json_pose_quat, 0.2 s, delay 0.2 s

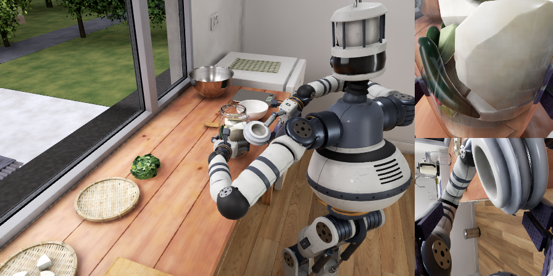R 184 200 977, -28 86 -42, 25 -35 -90, 100. L 346 259 883, 74 -65 -18, -66 -75 0, 117. Camera -664 794 1572, 79 -33 -52, -39 -92 -2
{"right": {"position": [0.184, 0.200, 0.977], "rotation": [0.538, -0.820, -0.188, 0.050], "gripper": 0.100}, "left": {"position": [0.346, 0.259, 0.883], "rotation": [0.224, 0.719, -0.271, 0.600], "gripper": 0.117}}

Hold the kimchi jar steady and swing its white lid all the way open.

{"right": {"position": [0.210, 0.205, 0.947], "rotation": [0.538, -0.802, -0.259, 0.001]}, "left": {"rotation": [0.226, 0.718, -0.271, 0.600], "gripper": 0.107}}
